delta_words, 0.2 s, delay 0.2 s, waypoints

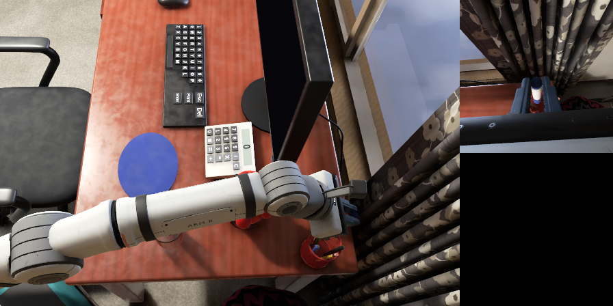R 274 705 239, 73 69 5, 6 1 -100, 15. Camera 1752, 5 89 46, 100 -6 0

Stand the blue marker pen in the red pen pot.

R right 3 down 9 away 1 tipright 1 close 9
